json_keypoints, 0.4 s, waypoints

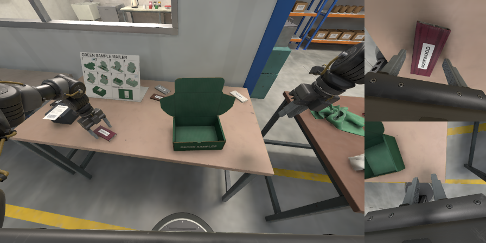R 481 -381 267, 17 17 -97, 3 -98 -17, 26. L 575 456 24, -10 -19 -98, 89 -46 0, 79. Base. Head 1 48. Camera 129 2 608, 67 1 -74, 2 -100 0
{"right": {"points": [460.3, -401.9, 382.9, 480.2, -358.5, 270.5, 481.4, -404.0, 262.6]}, "left": {"points": [586.3, 478.4, 141.3, 618.7, 433.2, 23.9, 530.4, 478.9, 24.0]}, "base": [0.0, 0.0, 0.000], "head": [0.016, 0.839]}

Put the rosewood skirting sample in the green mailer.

{"right": {"points": [460.0, -401.9, 383.1, 480.0, -359.4, 270.3, 481.2, -405.0, 262.8]}, "left": {"points": [585.9, 477.8, 133.3, 618.8, 433.1, 15.8, 530.5, 479.0, 15.8]}, "head": [0.023, 0.838]}
